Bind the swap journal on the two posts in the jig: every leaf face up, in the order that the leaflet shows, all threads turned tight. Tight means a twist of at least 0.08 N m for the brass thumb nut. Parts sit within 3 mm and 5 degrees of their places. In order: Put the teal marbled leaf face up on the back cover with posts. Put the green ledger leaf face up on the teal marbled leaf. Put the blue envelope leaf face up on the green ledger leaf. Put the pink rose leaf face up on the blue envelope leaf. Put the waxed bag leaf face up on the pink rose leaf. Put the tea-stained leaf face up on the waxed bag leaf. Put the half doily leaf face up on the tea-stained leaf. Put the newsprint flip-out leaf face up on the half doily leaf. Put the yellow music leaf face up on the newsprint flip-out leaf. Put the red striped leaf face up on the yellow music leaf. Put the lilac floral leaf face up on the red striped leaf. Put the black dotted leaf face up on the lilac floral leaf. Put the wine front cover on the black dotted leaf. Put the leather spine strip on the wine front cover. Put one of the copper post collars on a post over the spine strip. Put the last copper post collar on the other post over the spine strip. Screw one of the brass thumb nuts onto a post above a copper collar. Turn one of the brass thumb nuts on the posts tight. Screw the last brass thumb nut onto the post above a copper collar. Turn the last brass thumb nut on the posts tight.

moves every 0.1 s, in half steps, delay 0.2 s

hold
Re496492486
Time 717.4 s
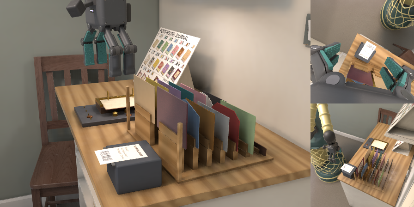C518 R477540428499600500446500584112e376434472

Re494482462
R499498499e490476448
Re491482457
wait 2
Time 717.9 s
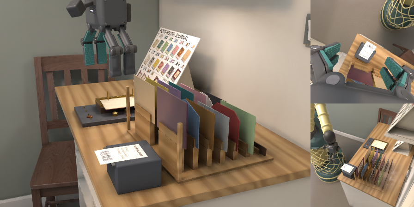C518 R477540428499600500446500584112e374430463

hold
hold
hold
B505500492
B516500478
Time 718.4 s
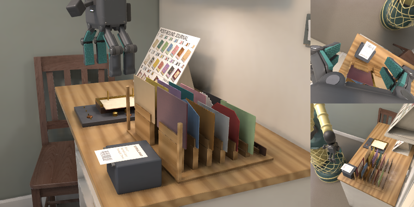C518 R477540428499600500446500584112e374430462

R503502500 B527499462
R504504498 B537498448
B544498438
B548497433
R500500500 B548497431
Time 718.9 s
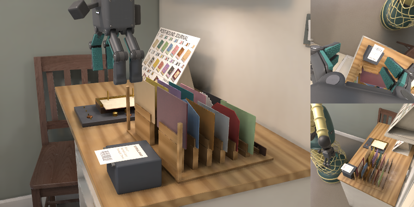C518 R484540408499600500460500592112e388430458

B547497435
B541498444
R499498501 B532498456
B521499471
R497496503
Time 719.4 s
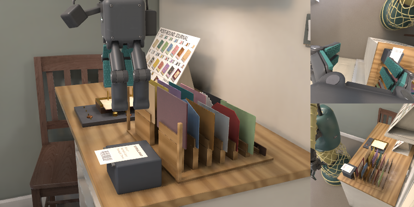C518 R489541377499600501481499598112e406430447

R500498506
hold
hold
hold
hold
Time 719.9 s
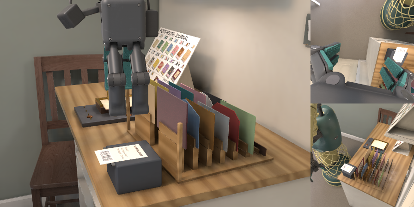C518 R490540375499600500483500599112e408430447

hold
hold
hold
R520504496500502492496
R539510492500502482488
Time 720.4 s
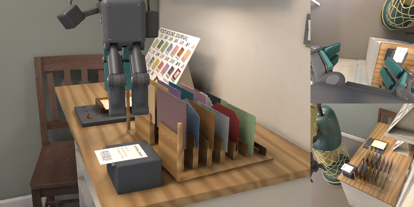C518 R490541375499600500483500599112e408430447

R559516486500504473500
R573520482501504466494
R581520485501506463500e504494442
R583520486502508462496e504494436
R584520490505512459500e502494421
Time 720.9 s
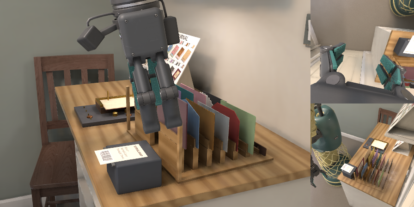C518 R506545371523597500487503599094e409429435

R585520493508514459500e498494401
R584522500514518461500e497498384
R584522508518522462500e495504366
R573518515520522466500e495510374
R556512518521520473500e494516381
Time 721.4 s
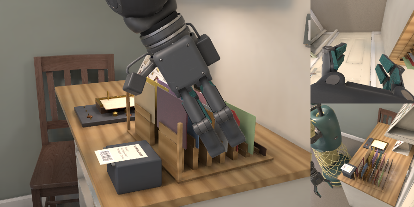C518 R529552371555584503502495600090e411429410

R551510521521520476500
R546510523522522479500
R542510525526522483500
R538508532526522486500
R536506535526522486500e496574343
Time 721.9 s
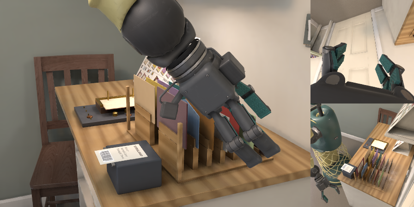C518 R542556376570571505519474595090e410436378

R536508538530524487500e505588348
R541510556542534487500e525596374
R547514580556546489500e547604397
R542510597563552490500e560604419
R531508603565554494500
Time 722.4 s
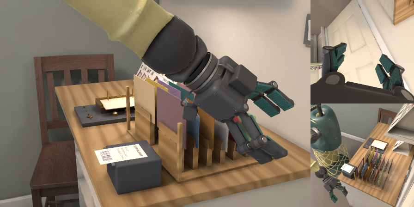C518 R553559390579562505541442570090e416457346

R520506607565554497500
R514506610564552501500
R509504613562552502500
R501504612558552504500
R497504611554552506500
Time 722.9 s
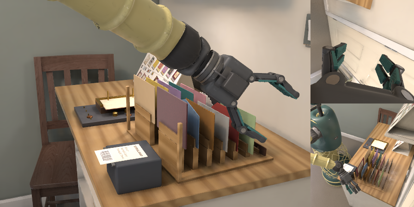C518 R559561418580560498560420501090e434473344

R494504611553554507500
R490502612551556509500
R487502610547554508500
R482500610546556506500
R482500610543558506500
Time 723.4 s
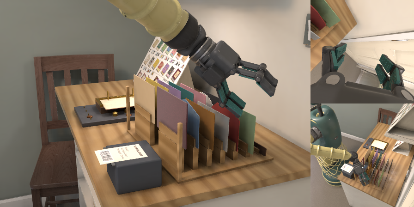C518 R557562447572568489548439437090e451473364

R480500609540558506500
R477500609539558508500
R476498607536560508500
R476498607534560507500
R474498606530560506500
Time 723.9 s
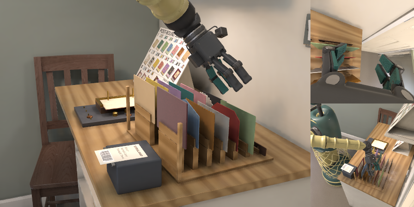C518 R551562477558579478504471404090e462473391

R474496603527562506500
R471496606524562506500
R469496606522562506500
R469496606519564506500
R470498602519564506500
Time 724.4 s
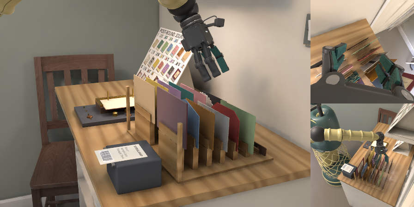C518 R543561505538587470449493414090e468475420

R471498598517560505500
R473498589516554503500
R478496572513542504500
R484498548510530504500
R493498523504516501500
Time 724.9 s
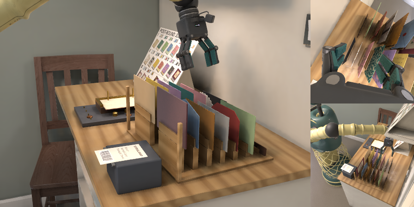C518 R536560530517593468413500451090e469481445

hold
hold
hold
hold
R500500500
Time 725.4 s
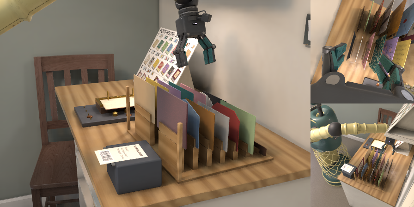C518 R535560533515594468409500458090e469482448

hold
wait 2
Re511514491
Re523530480
Re530544476
Re531550474
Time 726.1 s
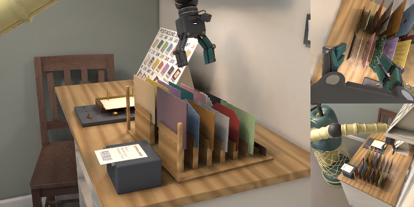C518 R535560533515594469410500457090e471485446

Re530552479
R500500500e529554480
Re527556482
R501502499e522550488
Re511528494
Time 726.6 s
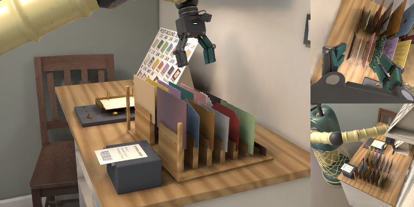C518 R535560533515594469410500457090e479499440

hold
hold
hold
R497500500500500500460
R480500498501500501460e494480495
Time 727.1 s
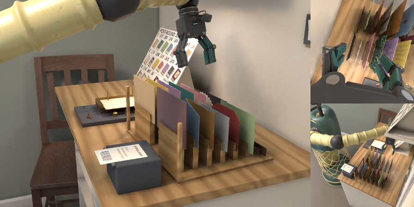C518 R535560533515594469410500457090e481502440

R459502498501502501460e487464488
R439506496500502500460e489466482
R428512497500502500473
R433528496
R445544496500502503500
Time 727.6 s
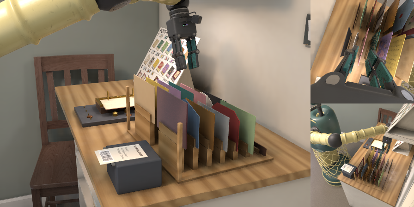C518 R524562532515594469409500458021e479496436

R464556498
R484556499
R494546500
R499530501
R500516500
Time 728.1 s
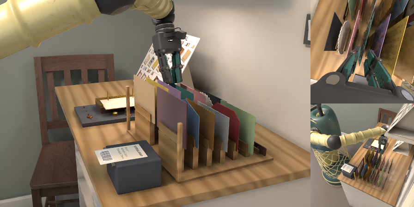C518 R515575531513594469409499459022e480499434

R500506500
hold
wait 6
R500500500500500500478
hold
hold
